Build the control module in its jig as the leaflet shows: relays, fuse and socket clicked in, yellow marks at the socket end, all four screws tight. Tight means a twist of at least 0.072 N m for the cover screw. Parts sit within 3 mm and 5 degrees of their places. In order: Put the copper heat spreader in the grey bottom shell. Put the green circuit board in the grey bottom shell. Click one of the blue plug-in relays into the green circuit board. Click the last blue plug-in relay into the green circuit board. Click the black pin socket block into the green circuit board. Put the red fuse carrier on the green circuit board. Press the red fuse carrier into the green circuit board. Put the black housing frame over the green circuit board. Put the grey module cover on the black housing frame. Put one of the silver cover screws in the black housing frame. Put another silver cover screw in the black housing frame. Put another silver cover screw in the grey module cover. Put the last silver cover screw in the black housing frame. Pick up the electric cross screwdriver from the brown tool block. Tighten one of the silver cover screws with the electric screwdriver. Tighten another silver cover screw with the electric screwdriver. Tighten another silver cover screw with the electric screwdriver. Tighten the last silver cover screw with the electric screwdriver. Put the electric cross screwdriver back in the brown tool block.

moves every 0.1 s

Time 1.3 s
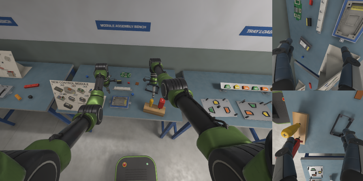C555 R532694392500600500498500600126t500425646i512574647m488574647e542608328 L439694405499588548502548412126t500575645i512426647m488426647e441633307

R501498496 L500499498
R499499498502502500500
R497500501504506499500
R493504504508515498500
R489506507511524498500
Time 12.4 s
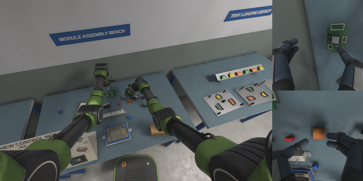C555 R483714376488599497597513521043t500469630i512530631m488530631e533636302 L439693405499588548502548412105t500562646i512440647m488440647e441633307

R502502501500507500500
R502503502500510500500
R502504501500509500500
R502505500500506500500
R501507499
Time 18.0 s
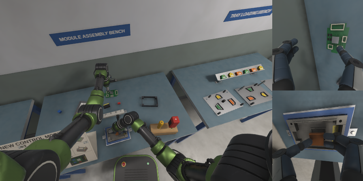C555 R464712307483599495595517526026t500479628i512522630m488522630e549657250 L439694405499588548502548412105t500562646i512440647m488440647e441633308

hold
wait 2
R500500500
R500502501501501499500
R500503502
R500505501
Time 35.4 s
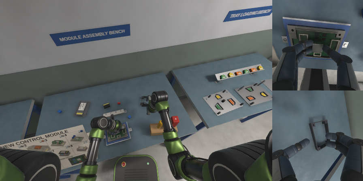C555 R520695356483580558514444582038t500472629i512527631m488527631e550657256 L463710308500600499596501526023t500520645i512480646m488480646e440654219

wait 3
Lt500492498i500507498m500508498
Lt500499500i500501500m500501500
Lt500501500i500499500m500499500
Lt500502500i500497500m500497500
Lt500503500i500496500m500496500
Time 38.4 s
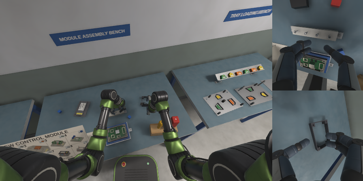C555 R520695356483580558514444582038t500472629i512527631m488527631e550657255 L461700346476597490593526525033t500525645i512475646m488476647e444657259

L470482571490488516500
L456482562488484515500
L443484552487482513500
L432489538487481510500
L425493526489481507500
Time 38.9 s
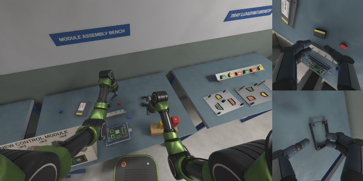C555 R520695356483580558514444582038t500472629i512527631m488527631e550657255 L440694368464587466579548539033t500525645i512475646m488476647e444644292

L420498514491482504500
L417502505493483501500
L417506496495484498500
L417509490498485496500
L419511485501486495500
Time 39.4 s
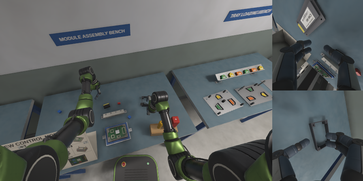C555 R520695356483580558514444582038t500472629i512527631m488527631e551657255 L406696369475583451568551552033t500525645i512475646m488476647e430635303

L419512482504487494500
L420512479507487493500
L421512478510488493500
L422511476513489494500
L423510476516489495500
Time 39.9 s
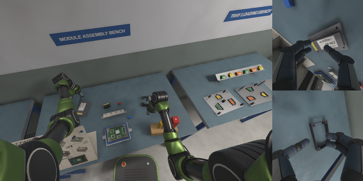C555 R521695356483580558514444582038t500472629i512527631m488527631e551657255 L374701362492590458562538569033t500525645i512475646m488476647e412633299

L424507475519490497500
L425504475521490498500
L427500475522491501500
L432497476521492503500
L448495481517494504500
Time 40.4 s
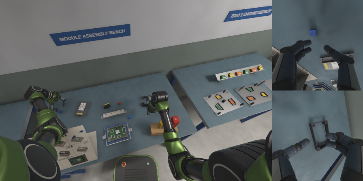C555 R521695356483580558514444582038t500472629i512527631m488527631e551657255 L346703354498598482553516583033t500525645i512475646m488476647e399635288

L466496487511496503500
L484503494506498502500
L494511497
L500516499
L501515499
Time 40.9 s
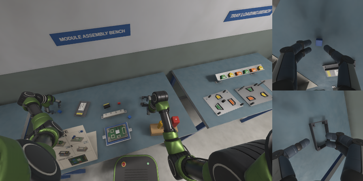C555 R521695356483580558514444582038t500472629i512527631m488527631e551657255 L337706351496600492550509586033t500525645i512475646m488476647e396635284

L501510499
hold
hold
hold
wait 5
L502498498
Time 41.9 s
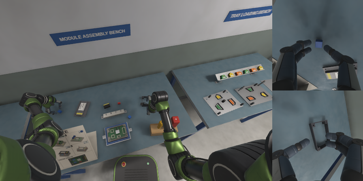C555 R521695356483580558514444582038t500472629i512527631m488527631e551657255 L337709351495600492550509586033t500525645i512475646m488476647e395634285

hold
hold
hold
L502505499500498500500
L504512499501497500500
L504517499
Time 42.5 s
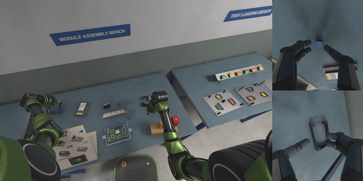C555 R521695356483580558514444582038t500472629i512527631m488527631e551657255 L338710351496600492549509587033t500525645i512475646m488476647e396635284

L503517499
L502511499
L501505499500500500500
hold
hold
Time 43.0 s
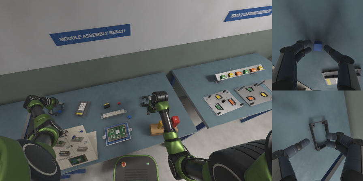C555 R521695356483580558514444582038t500472629i512527631m488527631e551657255 L338715351496600492548509588033t500525645i512475646m488476647e395634285

hold
Lt500496500i500504500m500505500
Lt500495500m500506500
Lt500495500i500504500m500506500
Lt500495500i500504500m500506500
Lt500495500i500504500m500506500
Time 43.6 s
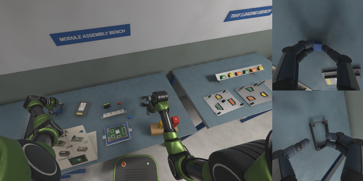C555 R521695356483580558514444582038t500472629i512527631m488527631e551657255 L338715351496600492548509588021t500519646i512480646m488483647e395634285

Lt500495500i500504500m500506499
Lt500501500i500504500m500501499
Lt500497499i500501500m500504499
Lt500492497i500504499m500507498
Lt500487495i500506498m500510497
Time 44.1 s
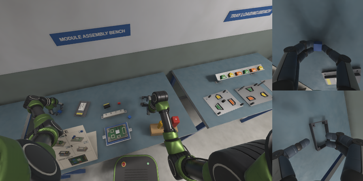C555 R521695356483580558514444582038t500472629i512527631m488527631e551657255 L338715351496600492548509588018t500518646i512482647m488484647e395634285

Li500507497
Li500508497m500511496
hold
hold
R501497499 L501497499
R501491499e500492501 L501491499e499491501
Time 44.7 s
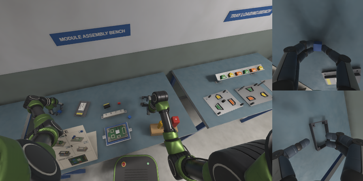C555 R521694356483580558514444582038t500472629i512527631m488527631e551657255 L338715351496600492548509588017t500517645i512482646m488484647e395634285

R501482499e500483501 L501482499e499482501
R501473499e500475502 L501472499e500475501
R501468499e500472502 L501466499e500473500
R501468499e500472502 L502467499e500472500
R501469499e500472502 L502468499e500472501
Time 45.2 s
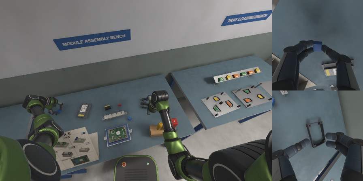C555 R521693356483580558514444582038t500472629i512527631m488527631e551658255 L338713351496600493548508588017t500517645i512482646m488484647e396636285

R501472499e500472502 L501470499e499471501
R501473499e500473501 L501471499e499471501
R501477499e500473500 L501475499e498470502
R501484499e500478500 L501483499e497474503
hold
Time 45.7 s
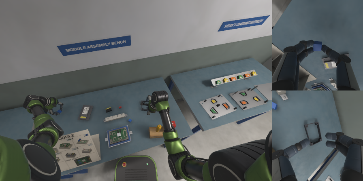C555 R521694356483580558514444582038t500472629i512527631m488527631e551658255 L338715351496600492548509588017t500517645i512482646m488484647e395635285

hold
hold
hold
L510490497
L520482494500501500500
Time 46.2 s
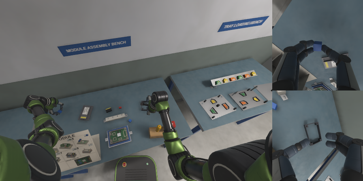C555 R521695356483580558514444582038t500472629i512527631m488527631e551657255 L339714351496600492548509588017t500517645i512482646m488484647e396634284

L539481491500504500500
L555486488500507500500
L567495486500510500500
L572500485500511499500
L573504485500513499500
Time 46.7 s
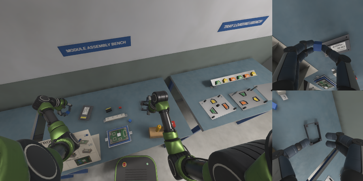C555 R521695356483580558514444582038t500472629i512527631m488527631e551657255 L362710346495600493557508582017t500517645i512482646m488484647e413648274

L573505485500514499500
L572505485500515499500
L572505485500515499500
L571505484500516499500
L571505484500516500500
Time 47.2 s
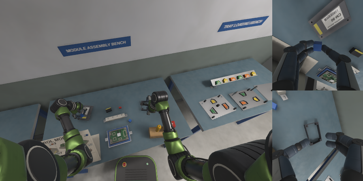C555 R520695356483580558514444582038t500472629i512527631m488527631e551657255 L388712341494600494572508569017t500517645i512482646m488484647e430655261

L571505484500516500500
L571505484500516500500
L571504482500516499500
L570504479500516499500
L568503474500516499500
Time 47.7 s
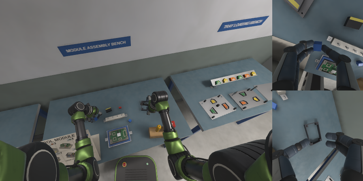C555 R520695356483580558514444582038t500472629i512527631m488527631e550657255 L420715333492600496587509549017t500517645i512482646m488484647e440658248

L565503469500515500500
L562502463500514500500
L558502458500513499500
L555505455500511499500
L550511455500510499500
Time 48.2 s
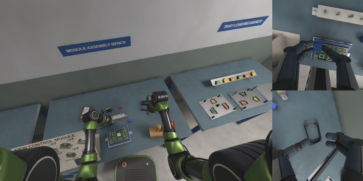C555 R520695356483580558514444582038t500472629i512527631m488527631e550657256 L443716320491600497594509533017t500517645i512482646m488484647e444656230

L538519465
L524525477500504499500
L512520489
L505512495
hold
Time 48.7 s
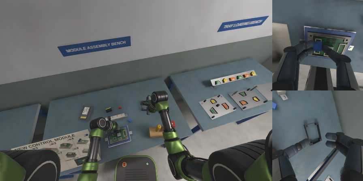C555 R520695356483580558514444582038t500472629i512527631m488527631e550657256 L453724310492600498596509527017t500517645i512482646m488484647e442655221

hold
hold
hold
hold
Lt500490497i500508497
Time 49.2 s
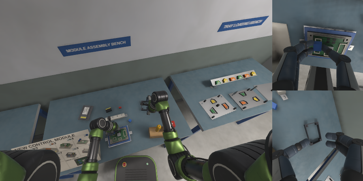C555 R520695356483580558514444582038t500472629i512527631m488527631e550657256 L453724310492600498596508527017t500517645i512482646m488484647e442655221

hold
hold
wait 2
L499500499
hold
hold
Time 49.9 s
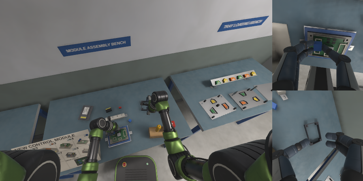C555 R520695356483580558514444582038t500472629i512527631m488527631e550657256 L453724310492600498596508527017t500518645i512483646m488484647e442655221

hold
hold
L500501499498502499500
L499503499497504499500
L498505499497504498500
L498506498
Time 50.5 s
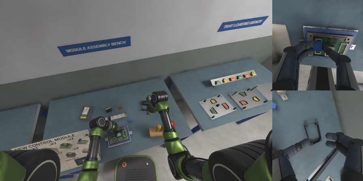C555 R520695356483580558514444582038t500472629i512527631m488527631e550657256 L453725310493600495597508523017t500518645i512483646m488484647e443655223

L499506499
L500506499
L500506499
L500507499
L500506499
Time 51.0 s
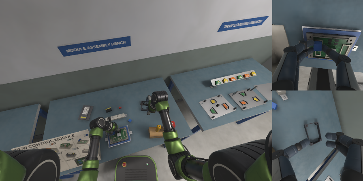C555 R520695356483580558514444582038t500472629i512527631m488527631e550657256 L452728310494600495597507523017t500518645i512483646m488484647e443655224

L500506499
L500505499
L500505499
L500506499
L500499499
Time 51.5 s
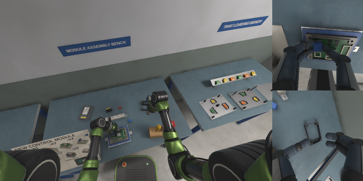C555 R520695357483580558514444582038t500472629i512527631m488527631e550657256 L452729311494600495597507523017t500518645i512483645m488484647e443655225

hold
hold
hold
hold
hold
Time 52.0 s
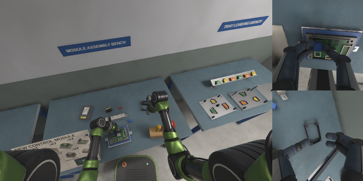C555 R520695356483580558514444582038t500472629i512527631m488527631e550657256 L452729310494600495597507523017t500518645i512483646m488484647e443655224

Lt500486495i500509497m500512496
L500502499t500477489i500516494m500520492
L500504499t500470484i500522491m500525489
L500506499i500522490m500526488
L500506499
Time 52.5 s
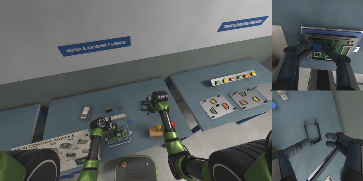C555 R520695356483580558514444582038t500472629i512527631m488527631e550657256 L452730310494600495597507523016t500516644i512483645m488484647e443655224

L500507499
L500509499
L499511499
L499512499
L499512499
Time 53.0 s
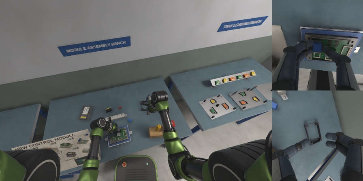C555 R520695357483580558514444582038t500472629i512527631m488527631e550657257 L452730311494600496597507523015t500515644i512483645m488484647e442656226

hold
hold
L499506499
L500502498
L500501498
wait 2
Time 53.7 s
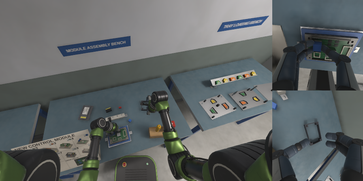C555 R520695356483580558514444582038t500472629i512527631m488527631e550657256 L453730310494600495597507523015t500515644i512483645m488484647e443655224

hold
L500499499
hold
hold
L500500499
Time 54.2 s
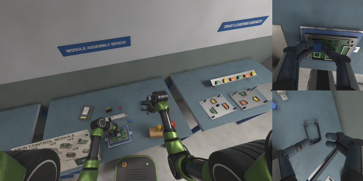C555 R520695356483580558514444582038t500472629i512527631m488527631e550657256 L453730310494600495597507523015t500516644i512483645m488484647e443655224

Lt500475488i500519493m500522491
Lt500489496i500508498m500510497
Lt500501500i500499500m500499500
Lt500502500i500498500m500498500
Lt500503500i500497500m500497500
Lt500504500i500497500m500497500
Li500498500
